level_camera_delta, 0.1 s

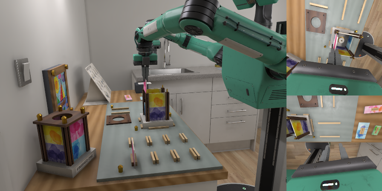R 60 114 1301, 1 100 -1, -30 1 95, 31. L 4 176 1011, -2 100 9, 99 0 14, 2. Base. Camera 1225, -1 25 97, 100 3 0

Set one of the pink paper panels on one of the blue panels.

R500500500 L500510503496500500501 B500500500
